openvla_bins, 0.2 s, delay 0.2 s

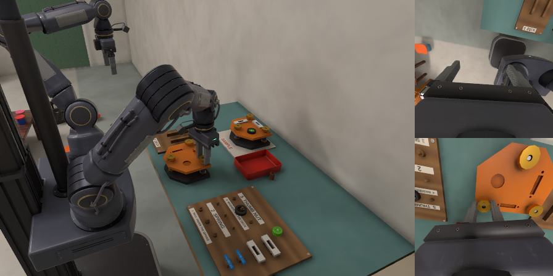R -15 71 985, -2 84 54, -63 -43 65, 29. L -405 -297 1164, -2 84 54, 49 48 -73, 110. Base. Camera 663, 2 -84 -54

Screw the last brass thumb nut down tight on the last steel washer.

128 128 128 126 194 170 59 128 128 128 128 128 128 255 128 128 128
